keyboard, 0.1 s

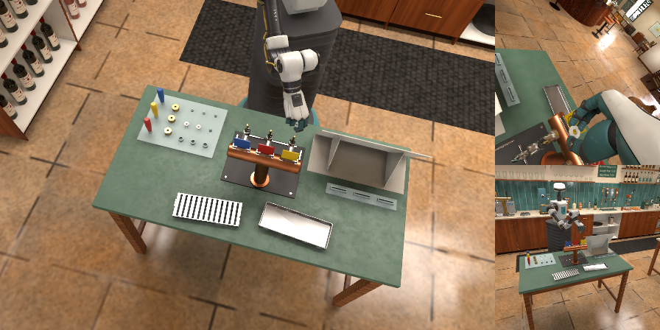R 244 1200 778, 1 100 -4, 32 -4 -95, 13, tips 15 34 124, 24 62 125, 6 62 125, -10 42 56, -22 42 51. Base. Camera 1552, 5 89 45, 100 -6 0

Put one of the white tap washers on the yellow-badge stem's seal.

> d2 f18 w1 q1 x13
